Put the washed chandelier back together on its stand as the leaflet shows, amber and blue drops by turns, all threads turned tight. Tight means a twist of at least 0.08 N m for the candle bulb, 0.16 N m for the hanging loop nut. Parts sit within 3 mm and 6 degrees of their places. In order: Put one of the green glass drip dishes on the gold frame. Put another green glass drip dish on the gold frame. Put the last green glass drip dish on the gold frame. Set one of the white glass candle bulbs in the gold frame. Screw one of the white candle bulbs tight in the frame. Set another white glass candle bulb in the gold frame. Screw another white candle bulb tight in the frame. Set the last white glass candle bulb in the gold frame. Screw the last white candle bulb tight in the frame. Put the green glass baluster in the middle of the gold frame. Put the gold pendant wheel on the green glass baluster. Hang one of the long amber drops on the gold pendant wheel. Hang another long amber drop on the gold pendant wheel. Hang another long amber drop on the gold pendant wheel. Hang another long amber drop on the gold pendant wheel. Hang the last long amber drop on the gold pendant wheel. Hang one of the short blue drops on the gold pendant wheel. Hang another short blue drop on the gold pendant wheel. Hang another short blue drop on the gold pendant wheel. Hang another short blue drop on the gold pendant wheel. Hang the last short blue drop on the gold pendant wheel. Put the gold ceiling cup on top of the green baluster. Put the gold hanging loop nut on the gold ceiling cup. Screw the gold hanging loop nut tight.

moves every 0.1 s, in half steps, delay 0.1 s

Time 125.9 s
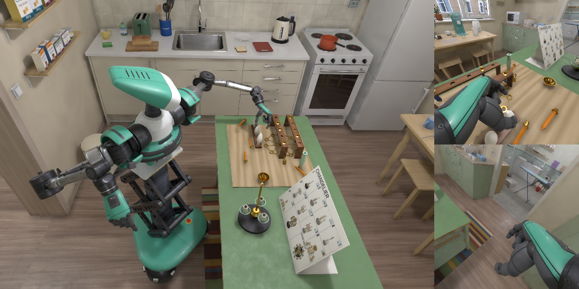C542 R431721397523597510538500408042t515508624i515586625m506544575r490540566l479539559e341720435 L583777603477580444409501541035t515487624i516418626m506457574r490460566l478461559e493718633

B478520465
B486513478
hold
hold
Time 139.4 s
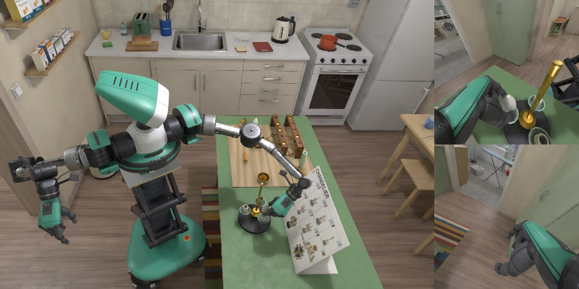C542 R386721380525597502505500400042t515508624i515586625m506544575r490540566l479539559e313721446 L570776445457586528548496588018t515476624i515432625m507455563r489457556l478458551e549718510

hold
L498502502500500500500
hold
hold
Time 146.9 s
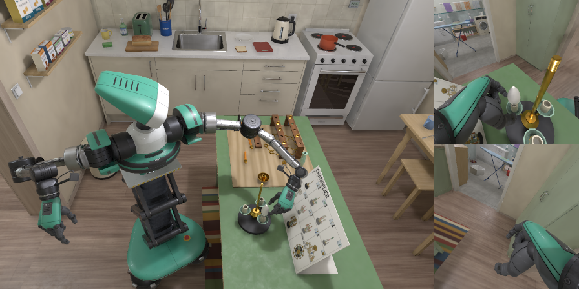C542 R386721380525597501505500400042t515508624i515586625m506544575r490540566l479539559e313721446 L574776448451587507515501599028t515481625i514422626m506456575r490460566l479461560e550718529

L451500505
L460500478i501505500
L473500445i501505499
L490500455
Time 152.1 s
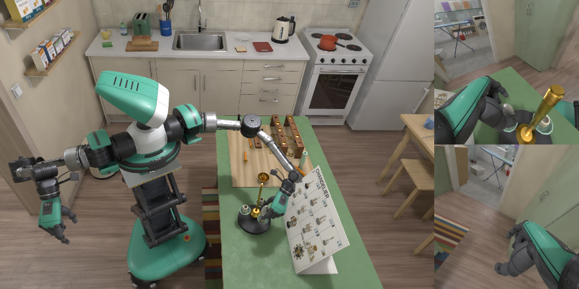C542 R385721380525597502505500400042t515508624i515586625m506544575r490540566l479539559e313721446 L568776442450586508516500599030t517486625i515426626m506457574r490460566l479461560e550718527

L546500504t497494500
L536500544t497493500
L513500555
L484496525t500500499
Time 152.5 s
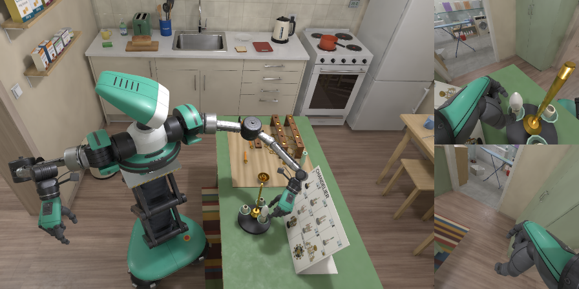C542 R386721380525597502505500400042t515508624i515586625m506544575r490540566l479539559e313721446 L575777447450587508516500599025t514480625i515425626m506457574r490460566l479461560e550719528

L460496498t501501500
L451500503i501502500
L456502494
L468500457i501505500e502496478
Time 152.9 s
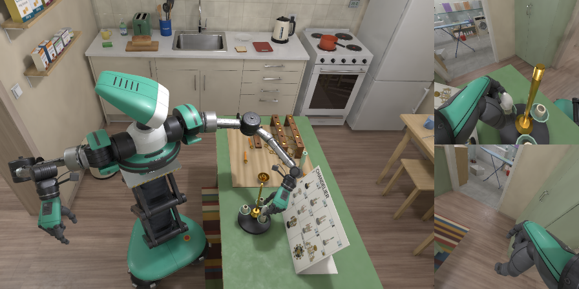C542 R386722380525597502505500400042t515508624i515586625m506544575r490540566l479539559e313721446 L568776447451587507515500599027t515481625i515422626m506457573r490460566l479461560e550718534

L481500444e505496450
L505502472i500501500
L532500497i500499500
L547500492t497496499
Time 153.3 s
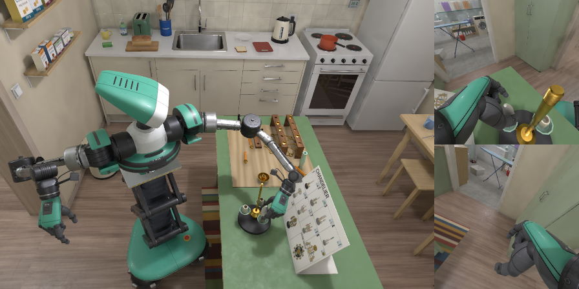C542 R385722380526597502505500400042t515508624i515586625m506544575r490540566l479539559e313721446 L568776442450587508516500599030t518485625i515425626m506457574r490460566l479461560e550718527

L540500484t496495499
L521500486
L505500492t498494499
hold
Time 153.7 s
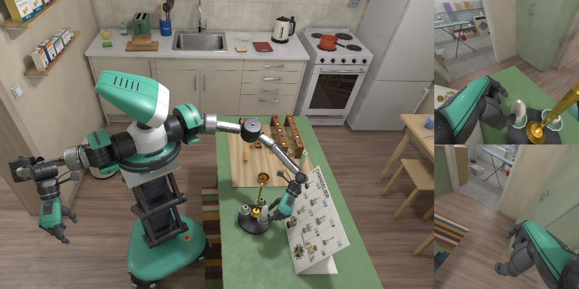C542 R386721380525597502505500400042t515508624i515586625m506544575r490540566l479539559e313721446 L573776439450586508516500599026t513481624i515424626m506457574r490460566l479461560e550719521

Lt500497500
hold
Lt503499500
hold
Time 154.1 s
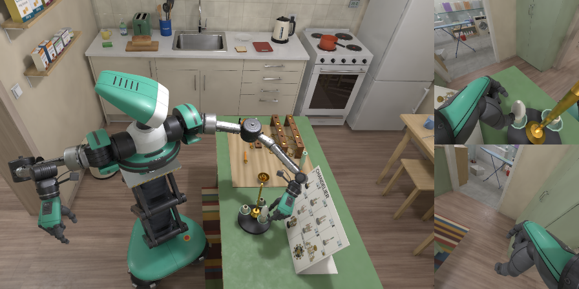C542 R386721380525597501505500400042t515508624i515586625m506544575r490540566l479539559e313721446 L573776439451587508516500599025t513480624i515424626m506457574r490460566l479461560e550719521

Lt503500500
hold
Lt503500501
L504498520
L513500557
L506500561t502500500
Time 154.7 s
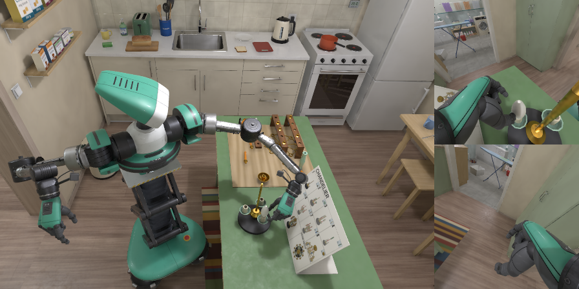C542 R386721380525597502505500400042t515508624i515586625m506544575r490540566l479539559e313721446 L574776442451587508516500599026t516481625i515424626m506457574r490460566l479461560e550719524

L486498525t500501500
L464498499t499501500
L451500505
L456502494i501504500
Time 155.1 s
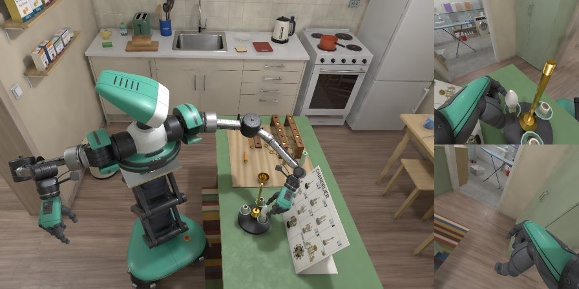C542 R386721380525597502505500400042t515508624i515586625m506544575r490540566l479539559e313721446 L570776447451587507516501599028t516481625i514421626m506457574r490460566l479461560e550718532

L466500457
L481500444i500504499
L506504474i500500499
L534502497i500499500e500498474
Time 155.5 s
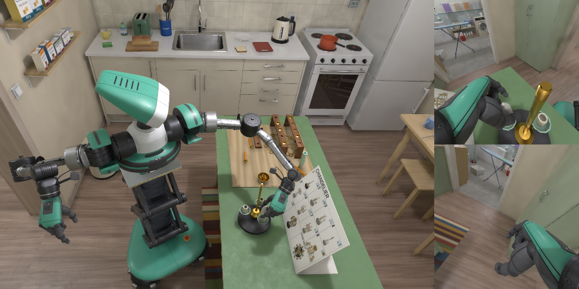C542 R386721380525597501505500400042t515508624i515586625m506544575r490540566l479539559e313721446 L566776441450586508516500599028t517484625i515426625m506457574r490460566l479461560e550719528

L547500492t497497499
L540498484t495496499
L521500486t495494499
Lt497494499
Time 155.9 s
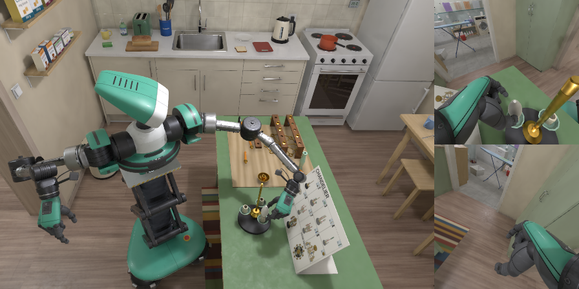C542 R386721380525597501505500400042t515508624i515586625m506544575r490540566l479539559e313721446 L573776440450586508516500599029t515484624i515424625m506457574r490460566l479461560e550719521

hold
L500498500t500497500
Lt502498500
hold
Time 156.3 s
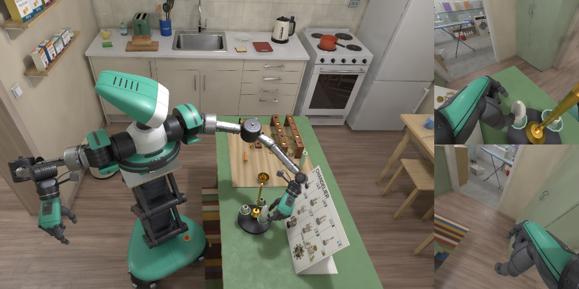C542 R386721380525597501505500400042t515508624i515586625m506544575r490540566l479539559e313721446 L573776439451587508516500599025t512480624i515424625m506457574r490460566l479461560e550719520

hold
L511500515t503500500
L519500528500498500500
L514500525500492500500t502501500
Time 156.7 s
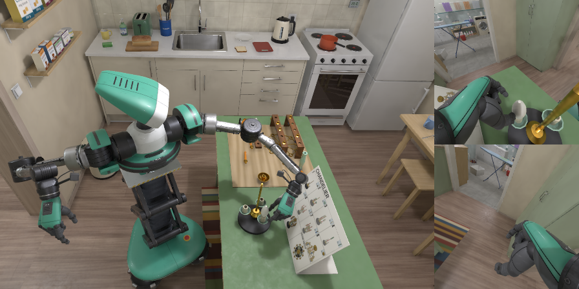C542 R386721380525597502505500400042t515508624i515586625m506544575r490540566l479539559e313721446 L575776441451587508516500599025t515480624i515424625m506457574r490460566l479461560e550719522

L499500514500486500500t500502500
L485502507500478500500
L479502506500472500500
L475502506500468500500
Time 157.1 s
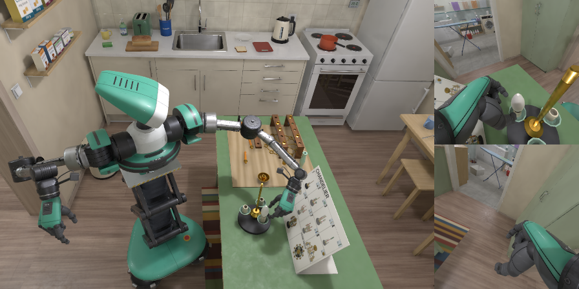C542 R386721380525597502505500400042t515508624i515586625m506544575r490540566l479539559e313721446 L574777444450587502504500600026t516481624i515424625m506457574r490460566l479461560e550718532

L475502506500466500500
L479502506500472500500
L485500505500482500500
L494500501500490500500
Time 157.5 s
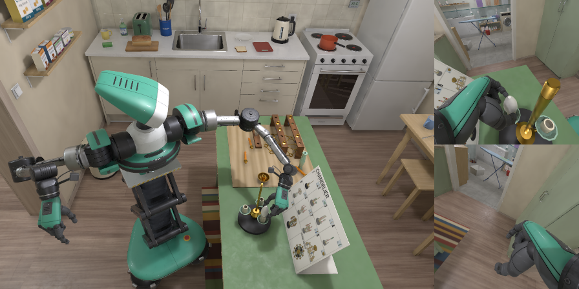C542 R386721380525597502505500400042t515508624i515586625m506544575r490540566l479539559e313721446 L570777444451587492484500599026t515482624i515424625m506457574r490460566l479461560e548717542

hold
hold
hold
Lt500498500i500503500
Lt500496500i500505500
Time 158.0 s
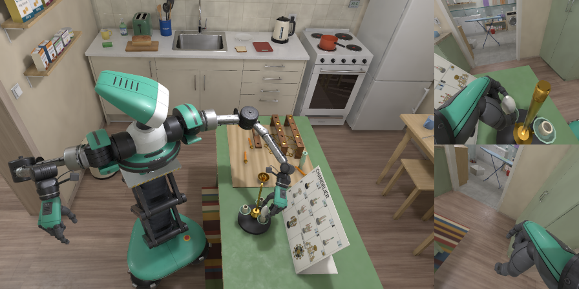C542 R386721380525597502505500400042t515508624i515586625m506544575r490540566l479539559e313721446 L569777444451587490481500598026t515481624i515425625m506457574r490460566l479461560e548717543

hold
Lt500496500i500505500
Lt499497500i499505500
Lt499497500i499505500
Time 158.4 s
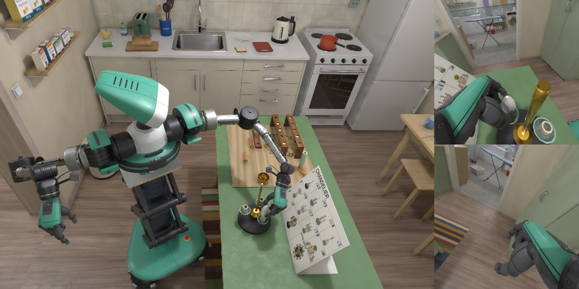C542 R386721380525597502505500400042t515508624i515586625m506544575r490540566l479539559e313721446 L569777444451587490481500598019t516477624i515431626m506457574r490460566l479461560e548717543

Lt500502500i500503500
Lt500492499i501509498m500500499r500500499l500500499
Lt502483496i503518495m500500497r500500497l500500497
Lt502474493i504525491l501500497
L500498500500502500500t502475492m500500497r500500497
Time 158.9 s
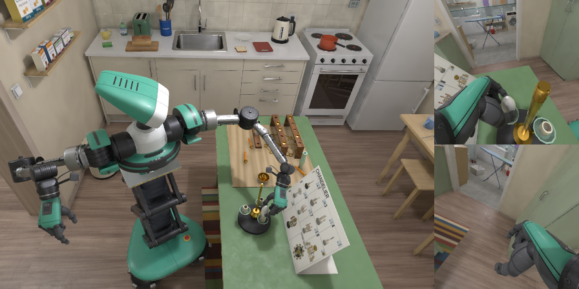C542 R386721380525597502505500400042t515508624i515586625m506544575r490540566l479539559e313721446 L569777444451587490481500598016t516476624i516434625m506456572r490460563l479461557e548717543

L500498500500506500500t502473492i504526490m500500497r500500497l501499497
L500498500500512500500t502473491i504527489m500500497
L500498498500520500500m500500497r500500497
L498498498498528500500t502473491i502528489m500500497r500499497l500500498
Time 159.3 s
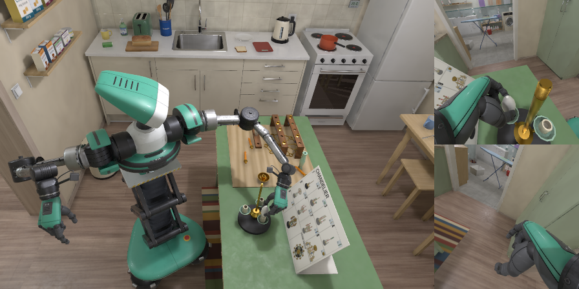C542 R386721380525597501505500400042t515508624i515586625m506544575r490540566l479539559e313721446 L569777445450587494489500599015t516475624i519434626m506456568r490460560l479460555e549718540

L498498498498534500500m500500497l500500498e508502455
L498500498500536500500t503472491m500500497r500499497l500499498
L500500496500536500500t504472490m500500497l500499498
L500500496500536500500
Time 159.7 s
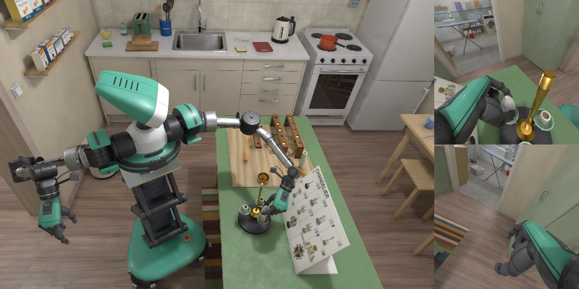C542 R386721380525597501505500400042t515508624i515586625m506544575r490540566l479539559e313721446 L569777445450587504509500600013t515474624i525437625m506456565r490459558l479460552e550718533

L500500496500536500500t505472490m500499498r500499499l500499499
L502500496500536500500
L502500496500534500500
L502500496500532500500t504473490i495523489r499499499
